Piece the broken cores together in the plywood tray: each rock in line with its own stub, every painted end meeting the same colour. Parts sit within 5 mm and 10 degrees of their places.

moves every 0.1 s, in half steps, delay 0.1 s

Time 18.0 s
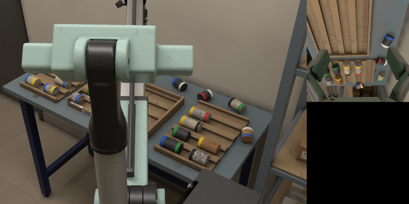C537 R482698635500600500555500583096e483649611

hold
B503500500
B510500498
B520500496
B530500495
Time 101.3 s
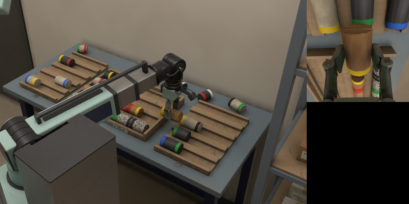C537 R514750568501600500444500417046e493695554

R402522577
R425520557500500502500
R456514532
hold
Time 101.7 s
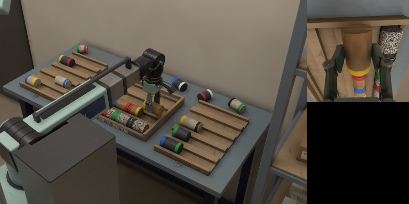C537 R498753581500600500444500417046e481698562

R495500505
hold
hold
R500516500
R498534500
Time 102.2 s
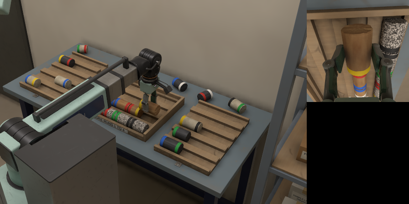C537 R497754581500600500444500417046e481699563

R498556500
R496564503
R496556503
R495542505
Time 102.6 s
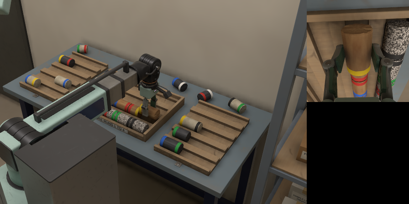C537 R497763582500600500444500417046e480707563

R494524503
R496512501500500500513
R498504500
hold
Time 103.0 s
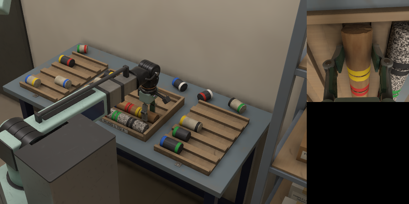C537 R496767582500600500444500417049e480710563

hold
hold
hold
R500476500
R498450502
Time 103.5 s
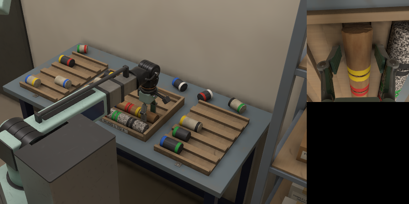C537 R496767582500600500444500417060e480709563

R487424522500498500500
R472416546502496500500
R449432584502492500500
R431456613502488498500
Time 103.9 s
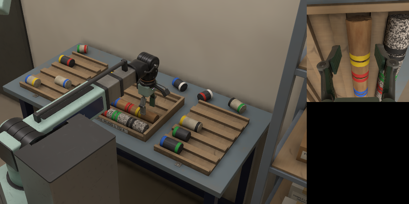C537 R494756586500600500445500416060e477699568

R418482633502486498500
R411494644502484498500
R410498646504484499500
R408500648504484499500
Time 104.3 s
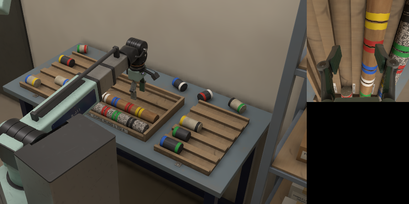C537 R480752607502600501452502412060e466697588

R408500648504486499500
R408500646504486499500
R410500646504486499500
R410500646504484499500
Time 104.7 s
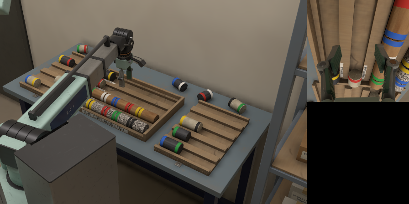C537 R465752632502600503459503409060e453697610

R410500648504484499500
R408500648504484501500
R408500648502486502500
R408500646502486500500
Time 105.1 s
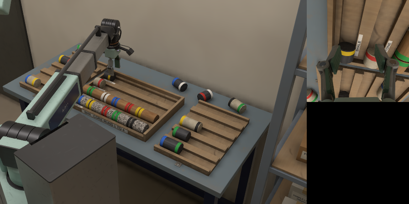C537 R449752659502600505469505405060e441697632

R410502646504486499500
R410502646504484499500
R410500646504484499500
R408500648504484499500
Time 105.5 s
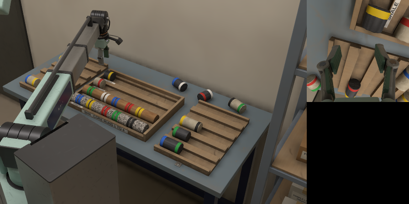C537 R434752683502600506477507403060e429697654

R408500646504486499500
R410500646504486501500
R410502646504486501500
R410506646504484501500
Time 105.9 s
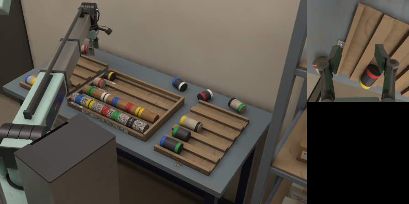C537 R421752704502600508484508402060e416697677

R413520642504484499500
R418532633502486500500
R435536608502488500500
R451532580
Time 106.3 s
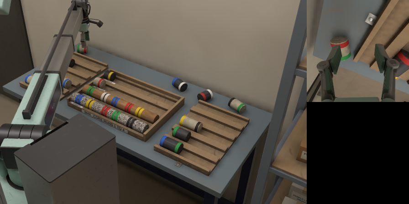C537 R405756729501600509493509401060e404700698

R470522547
hold
hold
hold
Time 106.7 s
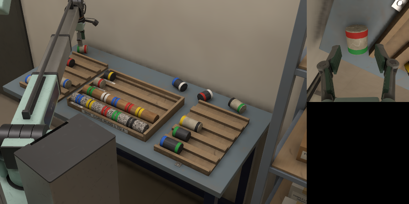C537 R401759735501599510495510401060e401703704

hold
R500524502500498500500
R501548504
R501566506
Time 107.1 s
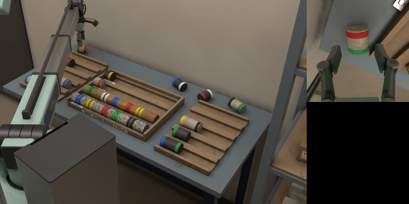C537 R401762735501600510495510401060e401705704

R501566508
R501546504
hold
hold
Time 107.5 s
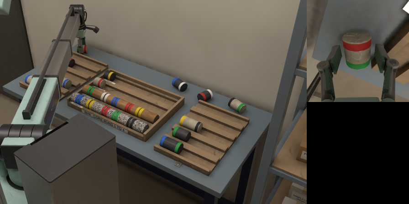C537 R401770736501600510495510401060e401713705

R500500500502500500475
hold
hold
hold
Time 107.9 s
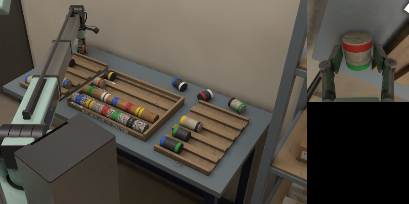C537 R401770736501599511495511401047e401713705

hold
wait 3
R500474500
R500446498500498500500
R503408492500494500500
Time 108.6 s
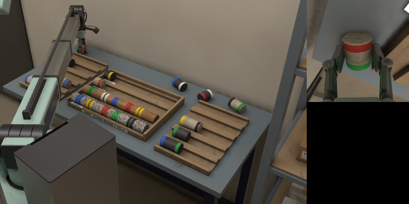C537 R401769736501599511495511401047e401711705

R509386479500484500500
R528398441498456500500
R547422402496426501500
R564458366496398499500
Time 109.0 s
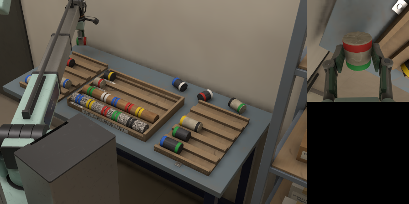C537 R405752728499600510515510402047e405696698

R571478347496384499500
R574494340495378497500
R576498338495376497500
R576500338495376495500
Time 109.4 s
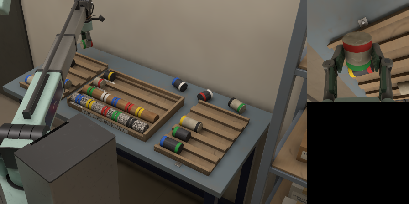C537 R415749706495600506567508426047e418694675

R576498338497376494500
R576498338497376494500
R578498337499374494500
R578500337499374494500
